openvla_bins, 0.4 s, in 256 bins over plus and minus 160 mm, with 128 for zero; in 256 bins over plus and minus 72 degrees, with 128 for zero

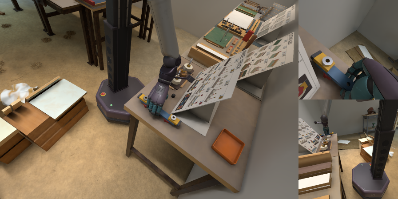R 46 51 692, -7 67 74, -44 65 -62, 28, tips 15 25 124, 21 70 125, 5 67 125, -12 64 121, -27 66 110. Base. Camera 1412, 17 -60 -78

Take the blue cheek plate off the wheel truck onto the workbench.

130 119 117 128 128 128 121 128 121 128 128 133 128 128 135 128 128 137 128 128 137 128 128 128 128
